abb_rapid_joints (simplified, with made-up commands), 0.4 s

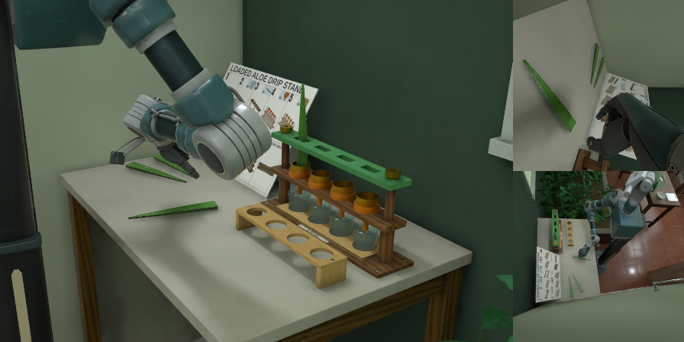R joints 32 25 -100 116 -21 -62 16, 311 109 112, 64 -9 -76, 12 99 -1, 22, tips 15 21 125, 15 73 126, 7 43 74, -10 40 66, -22 39 59. Torso joints 900. Base. Camera -161 -1105 595, 44 83 -35, 89 -46 1
MoveAbsJ [31.7,25.2,-100.3,116.5,-21.1,-62.2,15.6], v10, fine, tool0;
g_MoveTo 22.2;
Set_thumb [14.9,20.8,124.7];
Set_index [15.0,72.8,125.7];
Set_middle [6.6,43.2,74.3];
Set_ring [-9.8,40.3,66.0];
Set_little [-21.6,39.3,59.4];
Set_torso [900.5];
Set_base [0.0,0.0,0.0];

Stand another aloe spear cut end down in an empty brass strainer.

MoveAbsJ [21.3,18.2,-106.0,100.7,-46.6,-64.6,24.9], v200, fine, tool0;
g_MoveTo 22.0;
Set_thumb [15.0,20.7,124.7];
Set_index [15.0,72.7,125.7];
Set_middle [6.6,43.3,74.5];
Set_ring [-9.8,40.3,66.1];
Set_little [-21.2,39.2,58.8];
Set_base [0.2,0.0,0.0];
